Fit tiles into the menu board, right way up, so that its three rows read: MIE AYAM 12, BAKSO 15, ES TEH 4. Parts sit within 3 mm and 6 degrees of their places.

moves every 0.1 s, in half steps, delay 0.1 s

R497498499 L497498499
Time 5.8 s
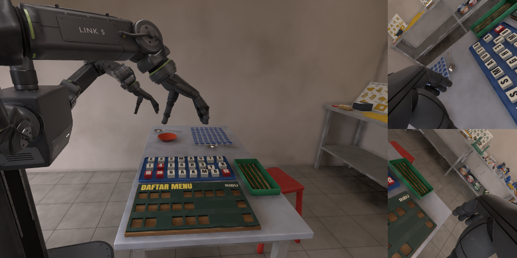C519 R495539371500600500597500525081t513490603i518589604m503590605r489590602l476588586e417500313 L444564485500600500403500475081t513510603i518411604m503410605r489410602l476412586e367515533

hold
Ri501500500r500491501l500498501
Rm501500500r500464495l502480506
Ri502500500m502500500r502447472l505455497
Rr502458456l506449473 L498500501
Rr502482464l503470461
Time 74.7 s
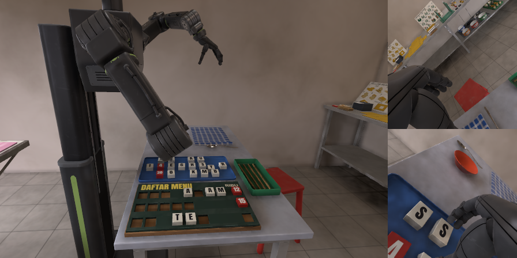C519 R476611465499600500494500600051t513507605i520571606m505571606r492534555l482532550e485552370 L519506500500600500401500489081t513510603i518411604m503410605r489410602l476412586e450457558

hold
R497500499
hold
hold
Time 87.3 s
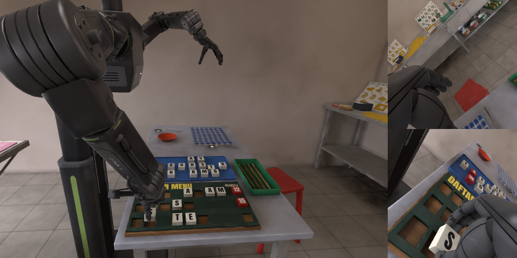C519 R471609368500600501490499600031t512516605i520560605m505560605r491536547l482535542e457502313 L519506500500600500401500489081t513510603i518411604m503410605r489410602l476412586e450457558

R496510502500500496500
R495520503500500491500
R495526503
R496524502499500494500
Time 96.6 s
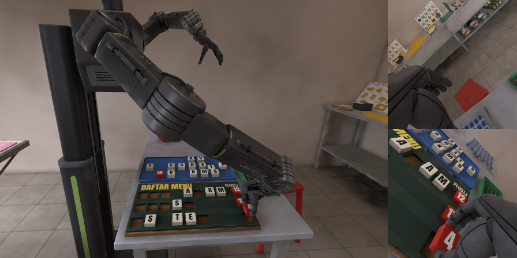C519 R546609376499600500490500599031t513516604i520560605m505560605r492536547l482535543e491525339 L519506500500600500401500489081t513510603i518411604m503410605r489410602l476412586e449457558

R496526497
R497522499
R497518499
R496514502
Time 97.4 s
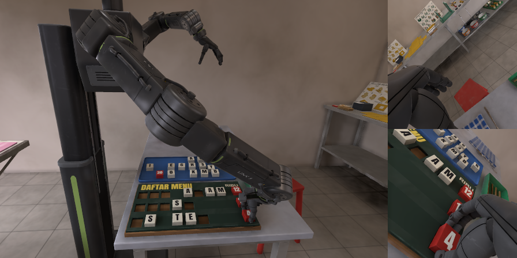C519 R546615375499600500490500599031t513516604i520560605m505560605r492536547l482535543e491529343 L519506500500600500401500489081t513510603i518411604m503410605r489410602l476412586e449457558

hold
Rt500508499i499496500m500496499
Rt500501500i499500500m501500500r501500500
Rt500499500i500501500m500501500
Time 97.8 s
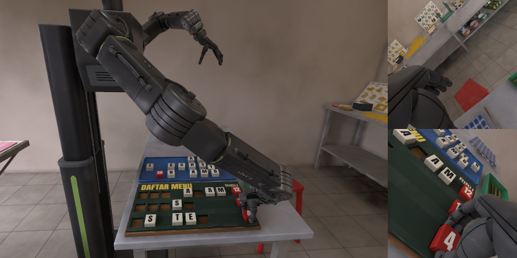C519 R546615375499600500490500599032t513516604i520560605m505560605r491536547l482535543e491529343 L519506500500600500401500489081t513510603i518411604m503410605r489410602l476412586e449457558

R497494499t500499500i500502500m500502500
R497480499t500498500i500502500m500502500
R495464503t500498500i500503500m500503500
R481464520t500493500i500508500m500509500r500498502l500499502
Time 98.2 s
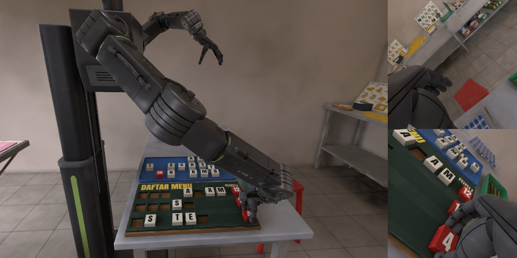C519 R546613375499600500490500600037t513513605i520563605m505563605r492536547l482535543e491528342 L519506500500600500401500489081t513510603i518411604m503410605r489410602l476412586e449457558

R461472544500502500500t500494500i500508500r499499503l500498505
R441482569r500499505l500499503e477480467
R423488587r500499503e481482471
R414490598r500500502l501500501
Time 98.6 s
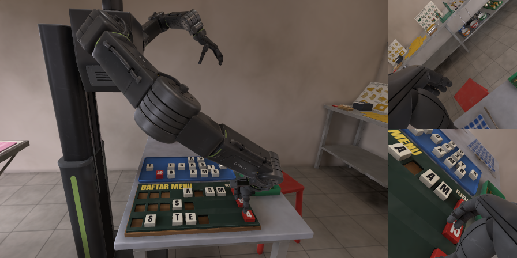C519 R539609382500600499491501600051t512508605i520571605m505571605r492535551l481533546e488525336 L519506500500600500401500489081t513510603i518411604m503410605r489410602l476412586e449457558

R410492602502502499500r500500502
R409494605
R409496605r500500502l500500501
R409496605l500500501
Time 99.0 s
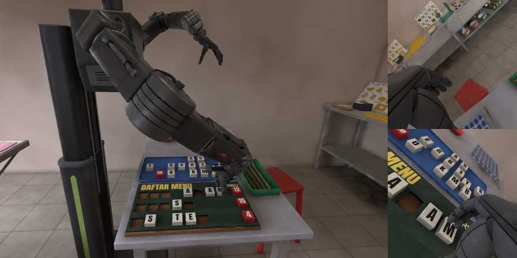C519 R525608399500600499492501600052t512507605i520571605m505571605r492534554l482533547e486523333 L519506500500600500401500489081t513510603i518411604m503410605r489410602l476412586e449457558

R409498605l500500501e519508520
R409500605503502501500r500499501l500500501
R409500605l500500501
R411502604l500500502
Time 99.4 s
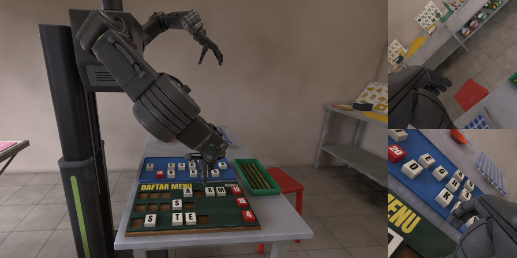C519 R510608416500600500492500600052t512507605i520571605m505571605r492534555l482533549e488524336 L519506500500600500401500489081t513510603i518411604m503410605r489410602l476412586e449457558

R411502604
R409504605
R411506604500502500500
R411508604
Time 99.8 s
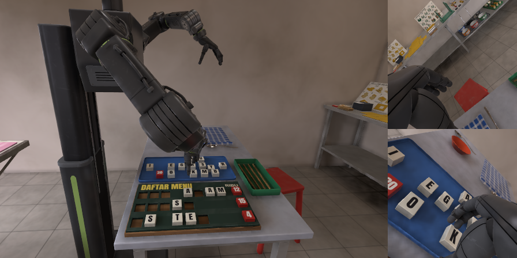C519 R495609433500600500492500600052t512507605i520571605m505571605r492534555l482533550e489532343 L519506500500600500401500489081t513510603i518411604m503410605r489410602l476412586e449457558

R414510601
R420510591502502499500
R432512576
R455508549
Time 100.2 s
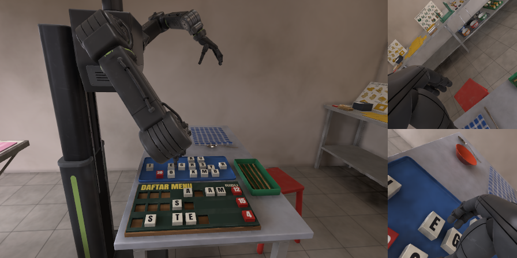C519 R481611450500600500493500600052t512507605i520571605m505571605r492534555l482533550e485545354 L519506500500600500401500489081t513510603i518411604m503410605r489410602l476412586e449457558

R477504525
hold
hold
hold
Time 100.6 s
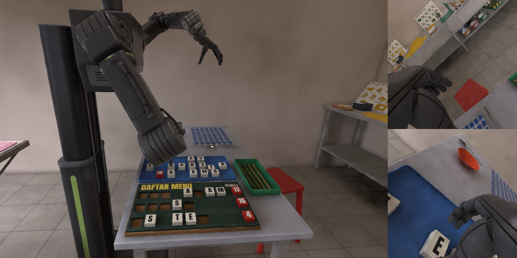C519 R477612454500600500494500600052t512507605i520571605m505571605r492534555l482533550e482550359 L519506500500600500401500489081t513510603i518411604m503410605r489410602l476412586e450457558

hold
hold
hold
R498500496
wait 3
R498514496500496500500t500503500i500497500m500497500
R498526496500494500500t500505500i500495500m500495500
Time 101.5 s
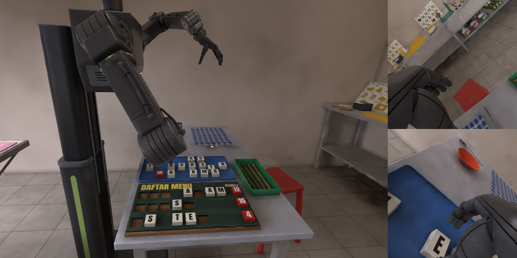C519 R477612454500600500494500600052t512507605i520571605m505571605r492534555l482533550e482550359 L519506500500600500401500489081t513510603i518411604m503410605r489410602l476412586e449457558

R498534496m500495500
R496530497500496500500t500504500i500495500m500495500
R496520497t500504500i500495500m500495500
Rt500504500i500495500m500495500
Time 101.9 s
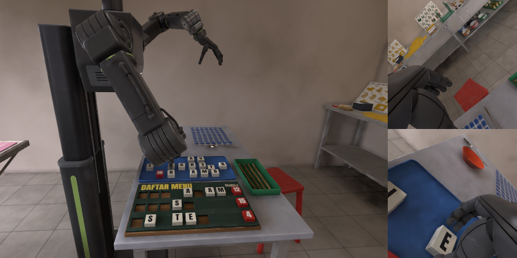C519 R477617454500600500491500600041t513512605i520566605m505566605r492534555l482533550e482550360 L519506500500600500401500489081t513510603i518411604m503410605r489410602l476412586e449457558

Rt500504500i500494500m500495500
R499496498t500504500i500494500m500495500
R499474498t500501500i500499500m500499500
R499452494t501507499i499498499m500498499r500500499l500500499
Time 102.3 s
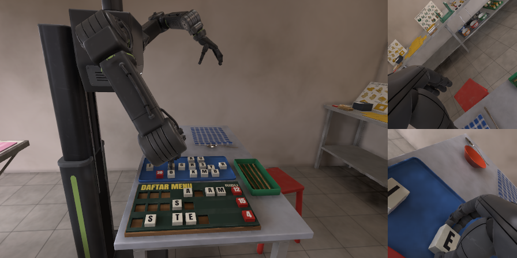C519 R477618454500600500490500600033t513514605i520560606m505560606r492534555l482533550e482551360 L519506500500600500401500489081t513510603i518411604m503410605r489410602l476412586e449457558

R493448472t501514497i499495498m500496498r500500498l500500498
R487460442t501517496i499493498m500493497r500500497l501500498
R480476405t501515497m500493498l501500498
R474482379t501515497i499491498m500492498r500500498l501500498
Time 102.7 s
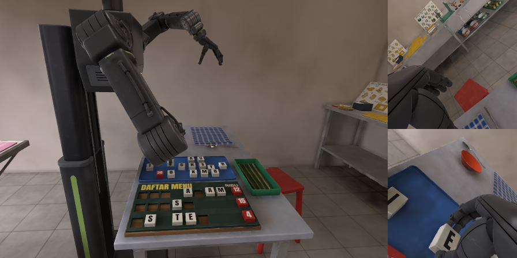C519 R476611450500600500491500600032t513516604i520561605m505560605r492534553l482533549e482548355 L519506500500600500401500489081t513510603i518411604m503410605r489410602l476412586e449457558

R470486363r500500498l500500498
R470488357r500500498l500500498
R469490355
R469492355r500500498l500500498
